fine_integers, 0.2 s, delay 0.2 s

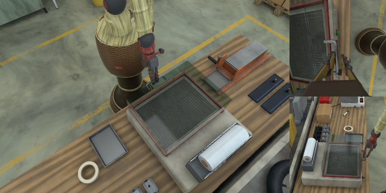R 336 264 177, 16 15 -98, -69 -69 -22, 21. Camera 985 345 1084, -50 -11 -86, -15 99 -4
33597,26449,17737,-27144,11202,-1262,2056

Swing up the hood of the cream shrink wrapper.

33509,26388,17723,-27168,11200,-1244,31
